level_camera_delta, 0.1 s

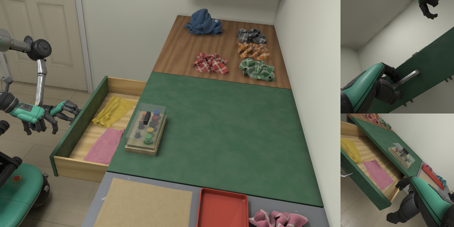R -434 737 837, 8 100 1, 99 -9 9, 75, tips 15 2 125, 24 91 126, 7 91 125, -10 40 66, -21 39 59. L -392 895 1119, 91 37 -19, -36 93 7, 22, tips 15 -27 124, 24 -65 125, 7 -64 125, -10 -40 66, -21 -39 60. Base. Camera 1643, 3 60 80, 100 -5 0

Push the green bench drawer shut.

R500500500500500500499t500500500i500499500m500499500r500500500l501500500 L500500500500500500493t500498500i500505500m500505500r500500500l499500499 B500500500
